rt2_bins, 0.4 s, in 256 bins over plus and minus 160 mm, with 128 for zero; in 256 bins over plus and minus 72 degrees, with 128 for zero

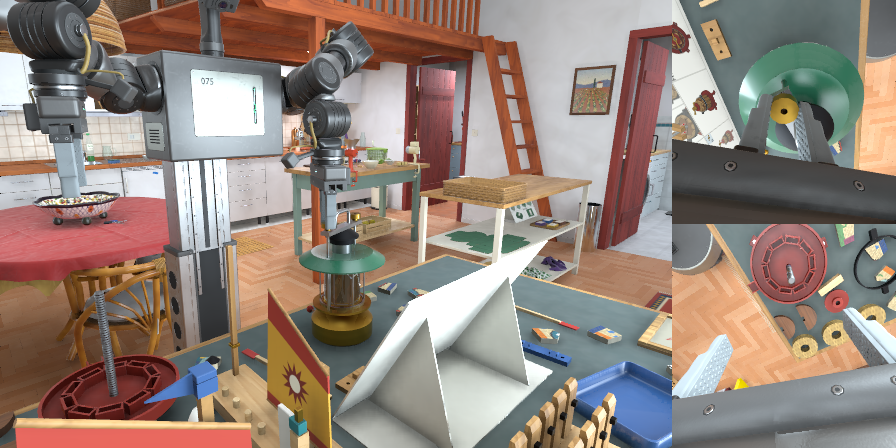R 479 -450 401, 0 0 -100, 96 -29 0, 110. L 555 -16 283, 0 0 -100, -90 43 0, 25. Base. Camera 1194 -589 490, -71 66 -24, 68 73 0

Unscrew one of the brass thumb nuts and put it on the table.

0 128 128 128 128 128 128 0 128 128 128 128 128 215 255 128 128 128
